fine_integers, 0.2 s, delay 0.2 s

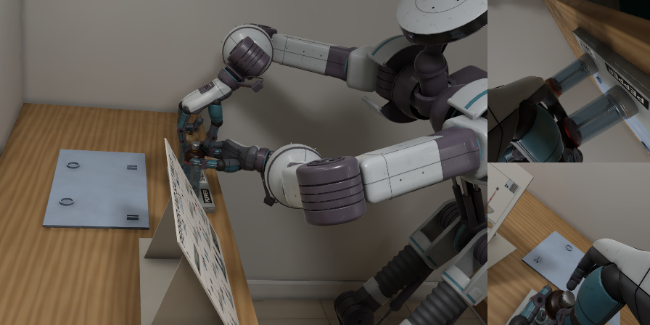R 651 -178 178, 0 -2 -100, 100 -3 0, 20, tips 21 30 153, 22 86 154, 8 54 92. L 655 -179 136, 100 0 0, 0 100 1, 27, tips 22 -26 153, 22 -89 154, 8 -56 79. Base. Camera 1065 1231 809, -33 -85 -42, -94 30 13
65124,-17780,17761,22413,21854,-222,1985,2133,2990,15313,2238,8628,15447,816,5403,9228,65522,-17856,13556,41,15697,68,2656,2206,-2550,15287,2210,-8866,15442,849,-5627,7866,0,0,0

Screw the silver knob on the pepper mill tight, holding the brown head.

65075,-17922,17769,13337,28442,-18,2025,2119,2991,15314,2180,8637,15445,798,5419,9244,65498,-17863,13475,46,15701,90,1196,2562,-5825,14394,2710,-5892,14617,851,-5635,7870,2,0,4
